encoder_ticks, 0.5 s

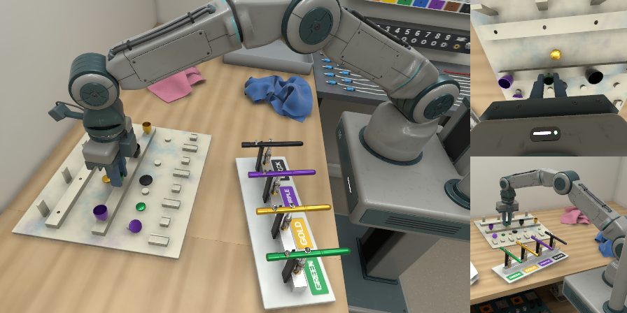R joints -21 59 5 53 -4 68 24, 692 264 851, 1 0 -100, 2 -100 0, 18. Torso joints 453. Base. Camera 441 654 1341, 3 -72 -70, -99 -13 9
1814,2715,2103,2653,1997,2820,2318,18,453,0,0,2048

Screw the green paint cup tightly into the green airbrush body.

1824,2620,2187,2787,1934,2796,2003,0,453,0,0,2048
